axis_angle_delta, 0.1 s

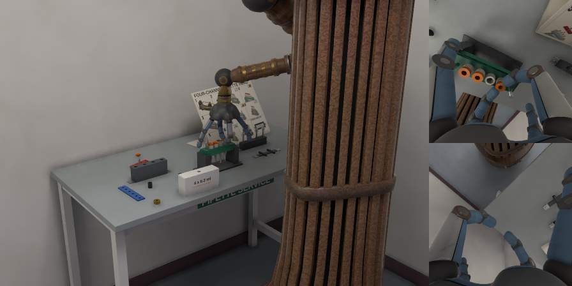R 471 -206 169, 0 -1 -100, 91 42 0, 32, tips 0 -25 163, 146 0 157, 0 26 163, -146 0 157. L 439 269 114, 0 0 -100, 100 8 0, 16, tips 0 18 162, 116 0 177, 0 -18 162, -115 0 177. Base. Camera -1631 800 909, 91 -21 -35, -23 -97 -1

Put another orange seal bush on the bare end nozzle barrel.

right gripper: 3.2; thumb: 0.0 0.0 0.0; index: -0.1 0.0 0.0; middle: 0.0 0.0 0.0; ring: -0.1 0.0 0.0
left position: 0.1 0.0 -0.3; rotation: 0.26 -0.97 -0.03 0.1; gripper: 0.1; thumb: 0.0 -0.4 -0.2; index: 0.0 0.0 0.0; middle: -0.1 0.7 -0.4; ring: 0.0 0.0 0.0
base: 0.0 0.0 0.0
